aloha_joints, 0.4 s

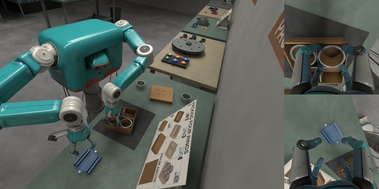R joints 47 81 -46 120 87 -88 -62, 382 -367 156, 1 1 -100, -35 94 1, 70, tips 0 -42 123, 41 0 123, 0 42 123, -41 0 123. L joints 91 -3 -92 75 -92 71 -14, 329 -128 55, 1 0 -100, -34 -94 0, 62, tips 0 38 123, 38 0 123, 0 -37 123, -38 0 123. Torso joints 485. Base. Camera 751 -544 766, -39 65 -65, 81 58 9
[1.590, -0.048, -1.601, 1.318, -1.597, 1.238, -0.238, 0.49, 0.000, 0.038, 0.123, 0.038, 0.000, 0.123, 0.000, -0.037, 0.123, -0.038, 0.000, 0.123, 0.821, 1.408, -0.802, 2.087, 1.522, -1.535, -1.079, 0.55, 0.000, -0.042, 0.123, 0.041, 0.000, 0.123, 0.000, 0.042, 0.123, -0.041, 0.000, 0.123, 0.485, 0.000, 0.000, 0.000]

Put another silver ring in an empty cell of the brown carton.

[1.585, -0.052, -1.607, 1.312, -1.601, 1.233, -0.238, 0.37, 0.000, 0.022, 0.119, 0.015, 0.004, 0.116, 0.001, -0.015, 0.117, -0.015, 0.004, 0.116, 0.820, 1.408, -0.802, 2.087, 1.522, -1.535, -1.079, 0.55, 0.000, -0.042, 0.123, 0.041, 0.000, 0.123, 0.000, 0.041, 0.123, -0.041, 0.000, 0.123, 0.485, 0.000, 0.000, 0.000]
